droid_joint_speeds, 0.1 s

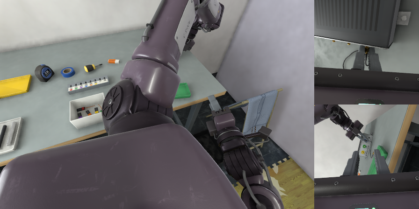R joints 37 4 -74 105 -12 -21 -71, 330 343 108, 17 98 -11, 35 -17 -92, 30. L joints -45 137 -24 66 -60 50 -1, 310 721 47, -42 15 -89, 91 11 -41, 7. Torso joints 580. Camera 72 101 485, 15 59 -80, 97 -24 0

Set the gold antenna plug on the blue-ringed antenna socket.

[0.00, 0.01, 0.00, 0.01, 0.00, 0.00, 0.00, 0.73, 0.05, 0.00, 0.00, 0.07, -0.02, -0.04, 0.02, 0.96, 0.000]
